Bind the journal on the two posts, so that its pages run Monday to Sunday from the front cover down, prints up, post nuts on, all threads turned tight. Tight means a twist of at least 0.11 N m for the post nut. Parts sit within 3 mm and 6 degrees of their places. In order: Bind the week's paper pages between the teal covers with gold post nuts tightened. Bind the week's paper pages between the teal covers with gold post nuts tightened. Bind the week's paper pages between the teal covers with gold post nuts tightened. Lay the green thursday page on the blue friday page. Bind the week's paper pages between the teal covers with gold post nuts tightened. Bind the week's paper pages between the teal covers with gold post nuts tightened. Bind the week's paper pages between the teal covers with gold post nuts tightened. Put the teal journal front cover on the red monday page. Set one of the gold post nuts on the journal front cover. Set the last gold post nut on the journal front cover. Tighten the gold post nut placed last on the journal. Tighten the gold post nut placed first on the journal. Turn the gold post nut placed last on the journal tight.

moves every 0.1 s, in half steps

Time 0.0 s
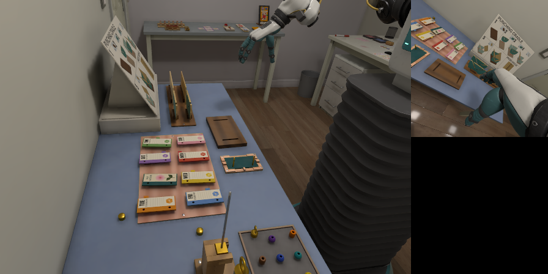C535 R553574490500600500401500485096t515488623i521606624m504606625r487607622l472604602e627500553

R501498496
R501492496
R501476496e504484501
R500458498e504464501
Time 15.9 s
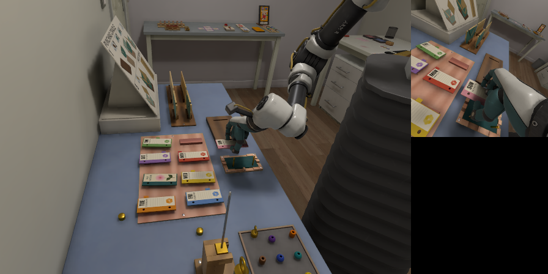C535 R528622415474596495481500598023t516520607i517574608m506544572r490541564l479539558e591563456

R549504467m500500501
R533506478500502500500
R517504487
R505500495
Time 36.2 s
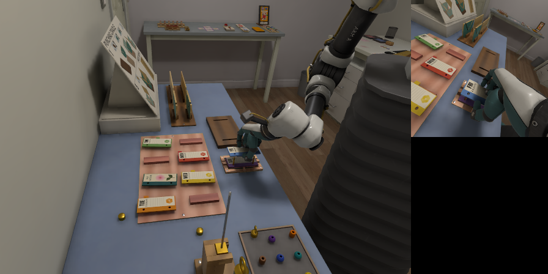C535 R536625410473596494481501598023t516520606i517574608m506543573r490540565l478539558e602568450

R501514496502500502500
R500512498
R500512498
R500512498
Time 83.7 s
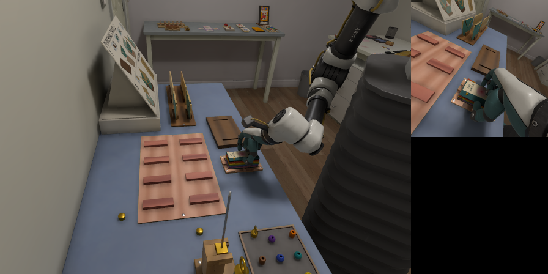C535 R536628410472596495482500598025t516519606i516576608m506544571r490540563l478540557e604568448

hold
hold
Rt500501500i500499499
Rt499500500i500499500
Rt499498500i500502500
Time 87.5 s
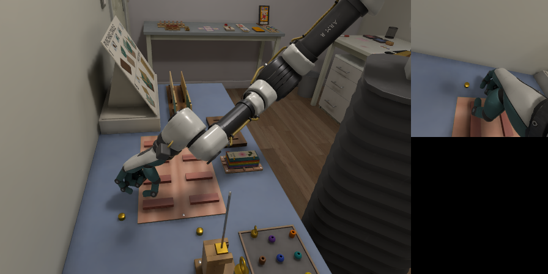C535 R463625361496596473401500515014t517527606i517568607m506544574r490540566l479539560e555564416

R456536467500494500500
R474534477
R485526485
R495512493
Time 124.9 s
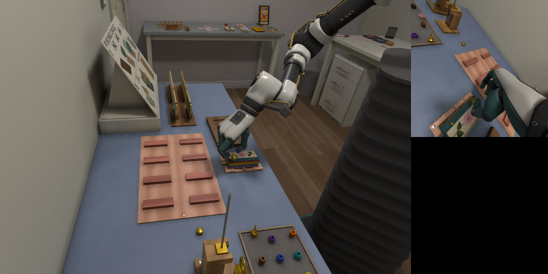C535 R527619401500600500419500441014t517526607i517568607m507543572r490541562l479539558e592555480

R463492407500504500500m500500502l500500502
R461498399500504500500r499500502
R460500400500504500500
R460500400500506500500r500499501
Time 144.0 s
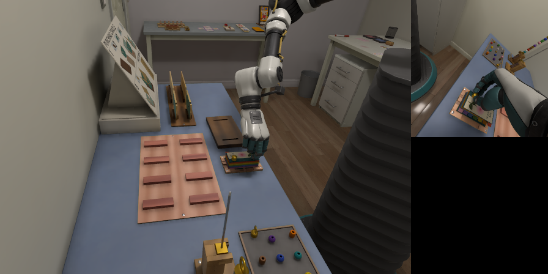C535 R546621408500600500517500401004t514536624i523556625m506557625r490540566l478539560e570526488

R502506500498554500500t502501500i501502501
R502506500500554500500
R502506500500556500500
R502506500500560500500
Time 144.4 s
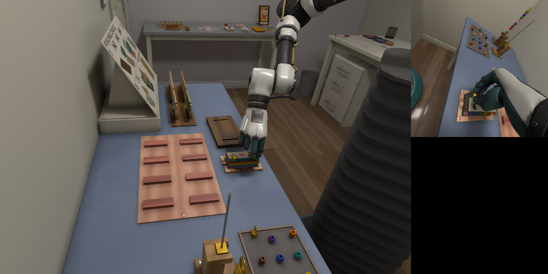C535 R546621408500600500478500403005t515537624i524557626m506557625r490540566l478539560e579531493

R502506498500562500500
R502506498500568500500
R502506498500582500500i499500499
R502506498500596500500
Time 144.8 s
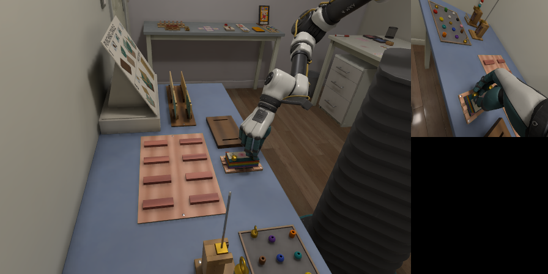C535 R546621408500600500431500428006t515537624i524558626m506557625r490540566l478539560e596544494

R502506498500604500500t502501500i499499499
R502506498500604500500
R503506496500600500500
R501506496502596500500i500498500
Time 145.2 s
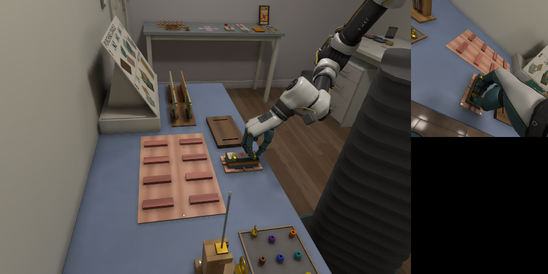C535 R546621408500600499400499492006t515537624i524558625m506557625r490540566l478539560e617564478

R500506498502594498500i500497500
R500506498500598498500
R500506498500604500500t503502500
R500506498502608498500i499498499
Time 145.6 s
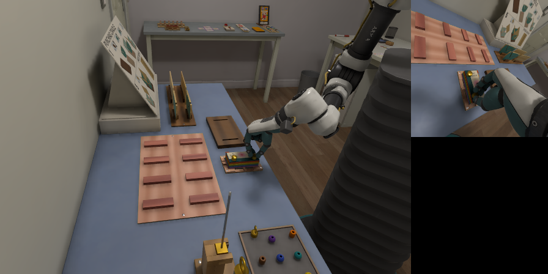C535 R546621408499600499420500560005t515536624i524557626m506557625r490540566l478539560e621574456

R501508496502606498500i499498499
R500508498502598498500
R500506498502560498500
R500506498502524500500
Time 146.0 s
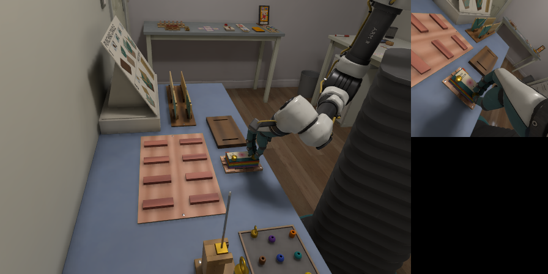C535 R546621408500600500462500592005t515536624i524557626m506557625r490540566l478539560e613576441

R500506498500506500500i500497499
hold
hold
R500496498500494500500t503503500
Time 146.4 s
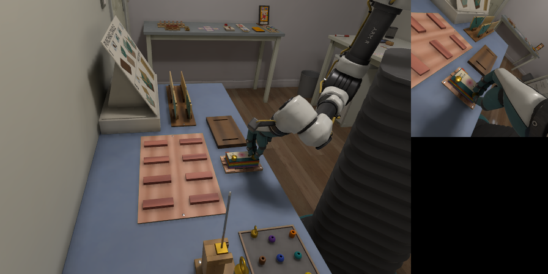C535 R546621408500600499464500593005t515537624i524557625m506557625r490540566l478539560e612576441

R500486498500482500500
R500486500502446500500i499498499
R502490498500412500500i500501500
R504494501500392500500
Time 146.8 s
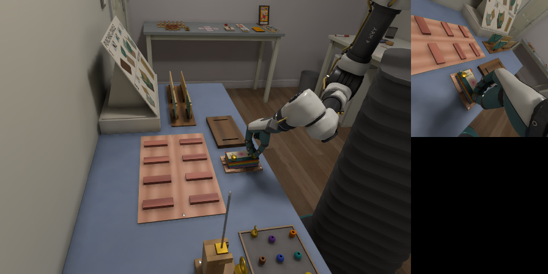C535 R546619408501600500426501567003t518539625i524556625m506557626r490540566l478539560e618576448

R504496501500392502500t499501500i500502501m500498499
R502498500500390502500t498500500
R500498498500388502500t498498500m500500499
R500496498498390502500t498498500m500501500
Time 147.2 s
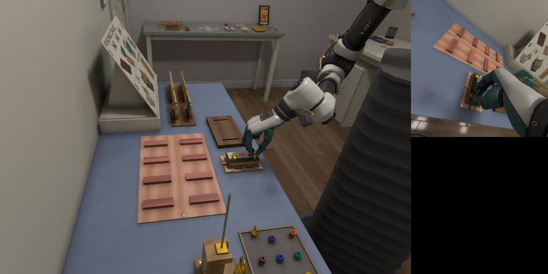C535 R546619408500600501400500492003t516538625i523557626m506556625r490540566l478539560e620568472

R500496498498390500500
R500498498500392500500i500499500
R499498496500392500500
R499496496498404498500
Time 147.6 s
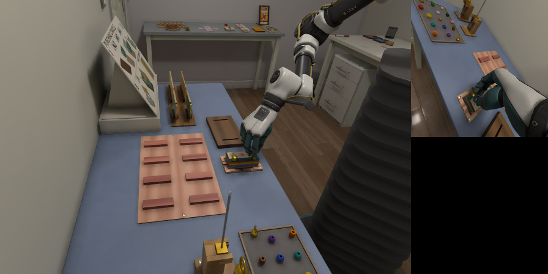C535 R546619409499600501435500424004t515537625i523556626m506556625r490540566l478539560e599546493

R499494496498416498500
R501496496498424500500
R501498496500438500500
R501496496500448500500
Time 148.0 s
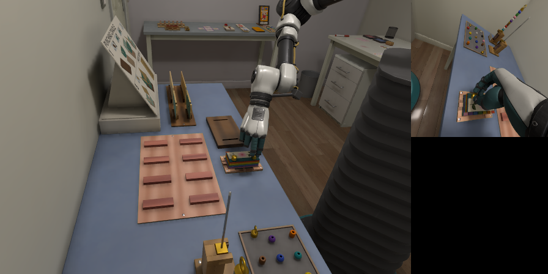C535 R546619408500600500480500402004t515537625i523556626m506557625r490540566l478539560e579529494

R501496496500452500500
R500496498502452500500
R500498498502452500500
R502498498500452498500
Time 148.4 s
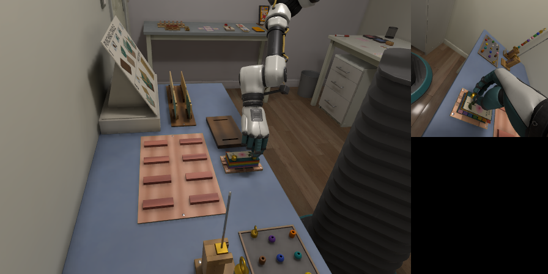C535 R546619408499600500516500401004t515537625i523556626m506557625r490540566l478539560e569522489

R505498497500452498500
R502496498500444500500
R502496498500428500500
R503496496500416500500
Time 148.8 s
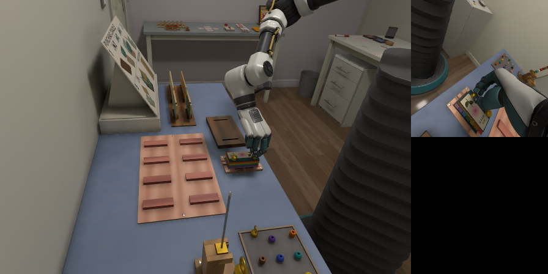C535 R546619408499600500558500419004t515537625i523556626m506557625r490540566l478539560e568528484

R503498496500412500500
R500500498502410500500
R500500498502406500500
R500500498502400500500
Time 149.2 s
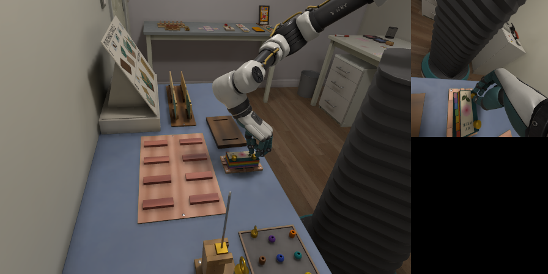C535 R546619408500600498596500473004t515537625i523556626m506557625r490540566l478539560e572548470

R500498498504416501500
R502498498504454501500
hold
hold
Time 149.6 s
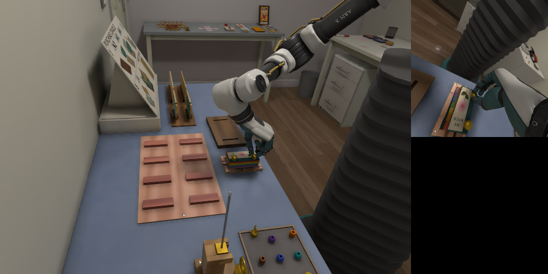C535 R546619408500600499600500502004t515537625i523556626m506557625r490540566l478539560e576557459

hold
hold
R500504498
R500508500
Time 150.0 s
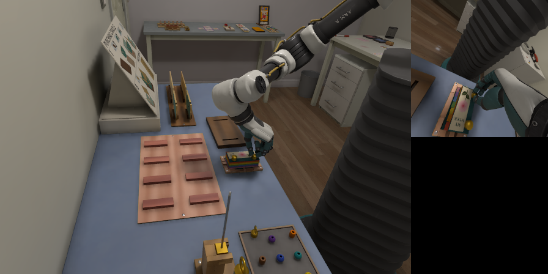C535 R546620408500600500600500502004t515537625i523556626m506556625r490540566l478539560e576558458

R500510500500508500500
R500510500500520500500
R500508500500554500500
R502506500500588500500
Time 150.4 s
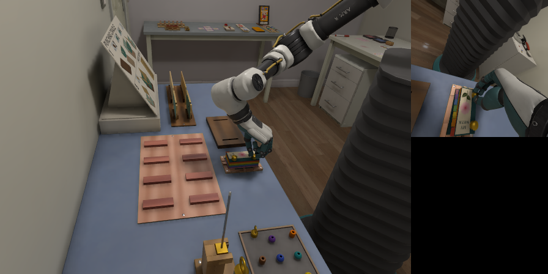C535 R546621408500600500597500475004t514537625i524556625m506557625r490540566l478539560e575555462

R502506500500602500500i500501500
R502506500500598500500
R502506500498592500500
R502506498498586500500t502500499
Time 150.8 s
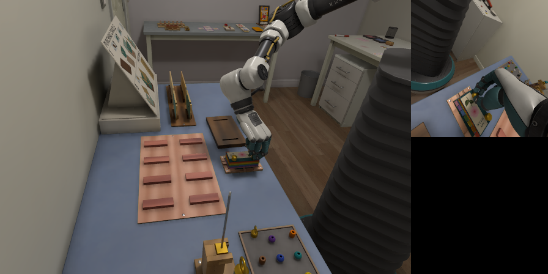C535 R546621408500600500559500419004t514537624i524556625m506557625r490540566l478539560e571537481

R502506498500574500500
R500506500500566500500t502500500m500499501
R500506500500558500500t502499500i500502500m500500501
R502506500500554500500t501504499i500499500m500499499r500500499l501500499
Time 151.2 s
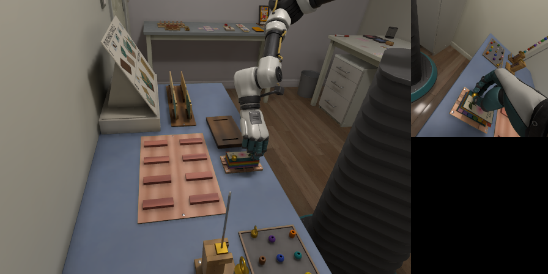C535 R546621408500600501517501401005t515536624i523556625m506556626r490540566l478539560e570527488

R502506500500554502500t501506498i500498499m500498498r500500497l501500497
R502504500500554502500
R502504500500556500500r500500497l500500498
R502504498498560500500r500501498l500501498
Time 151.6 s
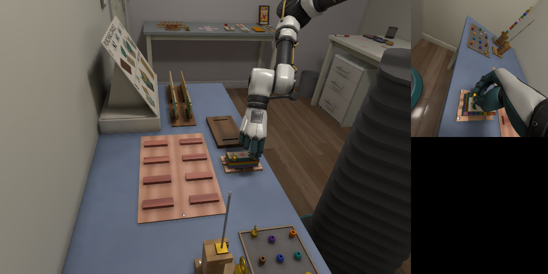C535 R546621408500600500477500403003t514537623i524555624m506556624r490540562l479539557e579531493

R502504498500562500500
R502504498500566500500i499499500
R502504498500582500500
R502504498500598500500
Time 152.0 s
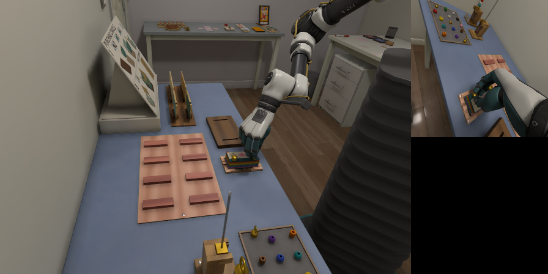C535 R546621408500600500431500428004t514537623i523555624m506556624r490541562l479540556e596544493

R502506498500604500500
R502506498502602500500
R503506496502600500500
R503506496500596500500
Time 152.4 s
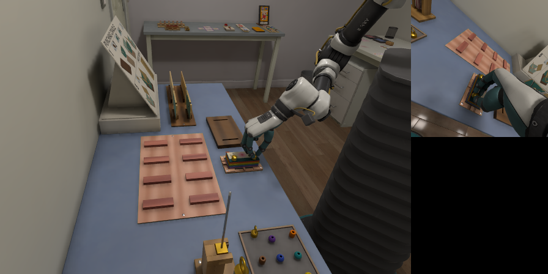C535 R546621408500600500400500492004t514537623i523555624m506556624r490541562l479540556e617564478

R500506498500594500500
R500506498500598498500
R501504496502602498500
R501506496502606498500
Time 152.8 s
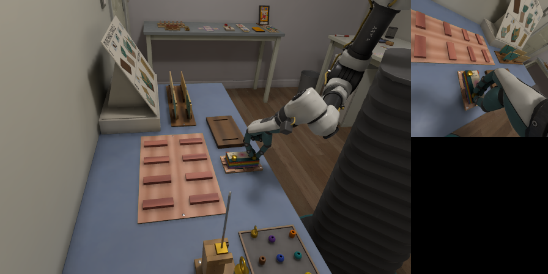C535 R546621408500600500420500559004t514537623i523555624m506556624r490541562l479540556e621574456

R501506496500608500500
R500506498500598500500
R498506498502560498500
hold
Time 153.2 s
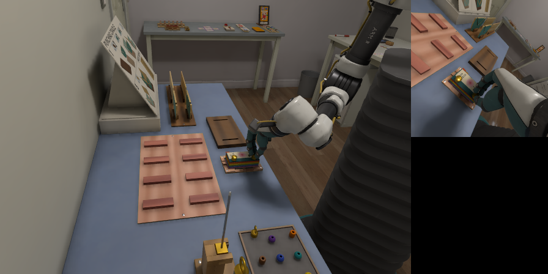C535 R546621408500600500463500593004t513537623i523555624m506556624r490541562l479540555e613576441

R500504498500504500500
hold
hold
R500498498
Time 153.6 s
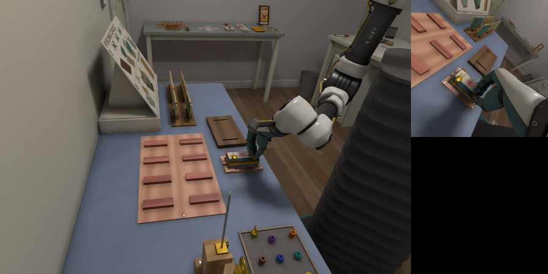C535 R546621408500600500464500593004t513537623i523555624m506556625r490541562l479540555e612576441

hold
Rt503505499m500497499
hold
R500498498
